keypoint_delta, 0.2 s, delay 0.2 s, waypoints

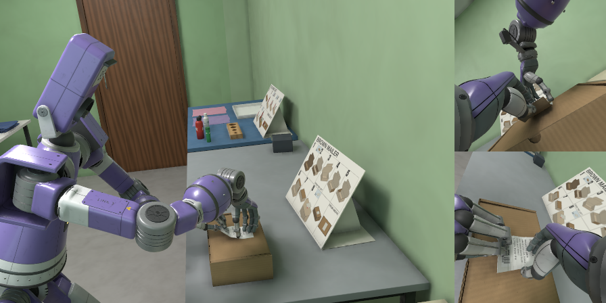R -12 675 1160, -9 99 -15, 49 17 85, 38, tips 15 20 124, 21 72 126, 4 74 125, -12 74 122. L -79 661 1173, 80 60 7, -60 80 -5, 0, tips 15 -42 124, 21 -53 125, 5 -53 125, -12 -48 121. Base. Camera 779, -3 33 95, 100 9 0

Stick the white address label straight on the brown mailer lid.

R500502500498499496502500503t500501500i500502500m500500500r500500500 L500501500501499500500498500t499500500i500501500m500501500r500500500 B500500500
